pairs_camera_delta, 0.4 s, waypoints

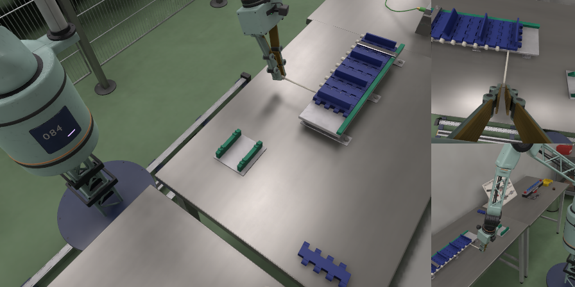R 207 -238 1047, 36 72 59, -63 66 -42, 11. Camera 779, -8 -59 -80

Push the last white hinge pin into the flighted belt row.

position x=+17 y=+10 z=-10 rotation rx=-0.4 ry=+0.3 rz=-0.2 grip=-11
